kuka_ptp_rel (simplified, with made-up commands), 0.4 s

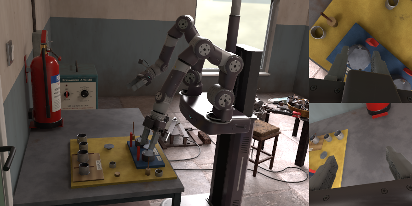R joints 32 -10 34 138 -56 -47 -151, 401 -242 232, 83 20 -52, 13 -98 -17, 94. L joints -2 -10 62 101 -64 14 93, 408 223 102, 34 20 -92, 50 -87 -1, 46. Torso joints 625. Base. Camera 740 1513 760, -25 -91 -33, -97 25 5

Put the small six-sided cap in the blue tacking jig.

L: PTP_REL {A1 -0.13, A2 -0.53, A3 3.61, A4 -2.32, A5 -2.94, A6 -0.25, A7 3.15}
L: GRIP(35.6)
